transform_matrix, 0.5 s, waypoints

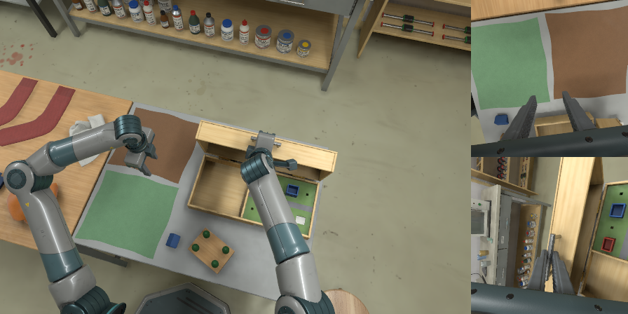R 769 1 306, 67 18 -72, -70 -18 -69, 12. L 552 336 178, 0 0 -100, 97 25 0, 55. Base. Camera 305 -140 1265, 35 19 -92, 48 -88 0
right matrix: 0.249 -0.701 0.668 0.769 -0.969 -0.176 0.175 0.001 -0.005 -0.691 -0.723 0.306; gripper: 0.012
left matrix: -0.252 0.968 0.002 0.552 0.968 0.252 -0.005 0.336 -0.005 0.001 -1.000 0.178; gripper: 0.055
base: 0.000 0.000 0.000

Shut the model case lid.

right matrix: 0.249 -0.739 0.626 0.614 -0.968 -0.194 0.157 -0.039 0.005 -0.645 -0.764 0.240; gripper: 0.009
left matrix: -0.252 0.968 0.003 0.552 0.968 0.252 -0.004 0.336 -0.004 0.002 -1.000 0.178
